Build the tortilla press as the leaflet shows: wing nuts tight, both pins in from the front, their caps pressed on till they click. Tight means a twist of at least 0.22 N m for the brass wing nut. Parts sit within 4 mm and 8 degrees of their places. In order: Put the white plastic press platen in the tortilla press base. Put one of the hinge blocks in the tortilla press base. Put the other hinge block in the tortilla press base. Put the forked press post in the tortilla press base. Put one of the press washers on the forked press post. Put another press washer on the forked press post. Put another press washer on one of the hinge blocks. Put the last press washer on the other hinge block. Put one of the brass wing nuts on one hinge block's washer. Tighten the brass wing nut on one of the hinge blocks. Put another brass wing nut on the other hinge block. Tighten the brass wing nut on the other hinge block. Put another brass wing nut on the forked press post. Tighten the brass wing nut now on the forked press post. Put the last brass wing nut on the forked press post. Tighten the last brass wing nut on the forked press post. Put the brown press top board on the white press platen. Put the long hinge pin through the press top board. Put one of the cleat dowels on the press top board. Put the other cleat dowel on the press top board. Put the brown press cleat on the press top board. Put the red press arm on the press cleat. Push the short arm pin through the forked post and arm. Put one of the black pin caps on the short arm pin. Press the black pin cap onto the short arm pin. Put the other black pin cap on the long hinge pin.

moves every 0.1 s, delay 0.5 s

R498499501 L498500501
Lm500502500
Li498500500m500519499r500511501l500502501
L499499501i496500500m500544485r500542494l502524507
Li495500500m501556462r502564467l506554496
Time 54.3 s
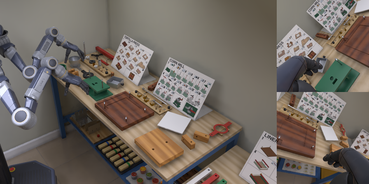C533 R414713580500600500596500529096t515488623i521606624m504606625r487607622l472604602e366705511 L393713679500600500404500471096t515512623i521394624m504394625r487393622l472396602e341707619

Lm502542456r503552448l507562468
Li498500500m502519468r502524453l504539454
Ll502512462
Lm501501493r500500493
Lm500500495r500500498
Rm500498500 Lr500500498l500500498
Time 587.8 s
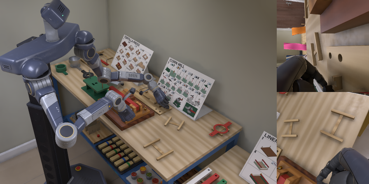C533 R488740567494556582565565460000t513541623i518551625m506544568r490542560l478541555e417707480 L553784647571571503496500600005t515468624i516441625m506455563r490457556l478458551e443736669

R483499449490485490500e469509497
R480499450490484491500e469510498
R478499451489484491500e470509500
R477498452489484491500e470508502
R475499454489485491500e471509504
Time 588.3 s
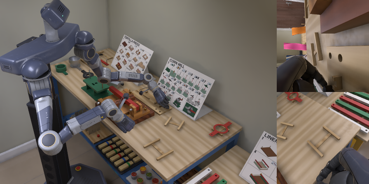C533 R484739540485571569584546471000t513541623i518551625m506544568r490542560l478541555e400712475 L553784647571571503496500600005t515468624i516441625m506455563r490457556l478458551e443736669

R473499456490485491500e472509506
R471499459490485491500e473508507
R471499461489486492500e475507507
R471499464489487492500e478507508
R472499467490487493500e480506509
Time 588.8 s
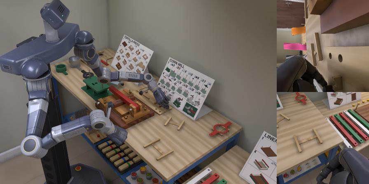C533 R473739512482586549596526490000t513541623i518551625m506544568r490542560l478541555e382718476 L553784646571571503496500600005t515468624i516441625m506455563r490457556l478458551e443736669

R472499471491488493500e482506510
R473500474491489494500e483505509
R475500477491490494500e485504508
R477499480492491495500e487504508
R478499483493492496500e489504508
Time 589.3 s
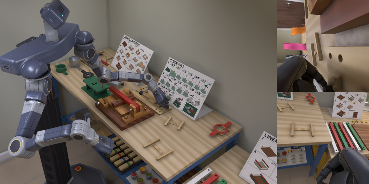C533 R458739490488595527599510512000t513541623i518551625m506544568r490542560l478541555e369722481 L553784646571571503496500600005t515468624i516441625m506455563r490457556l478458551e443736669

R481499486493493496500e491503507
R484499489494494497500e493502506
R487499491496495498500
R490500494497497498500
R493500496498498499500
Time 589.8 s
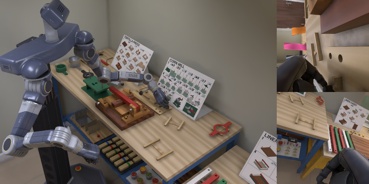C533 R444739476495599510596502529000t513541623i518551625m506544568r490542560l478541555e360725486 L553784646571571503496500600005t515468624i516441625m506455563r490457556l478458551e443736669

hold
hold
hold
hold
hold
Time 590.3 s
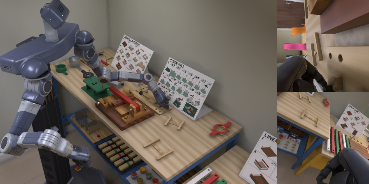C533 R438740470500600501593500538000t513541623i518551625m506544568r490542560l478541555e357726489 L553784646571571503496500600005t515468624i516441625m506455563r490457556l478458551e443736669

hold
R499500501
hold
hold
L498487500500500501500
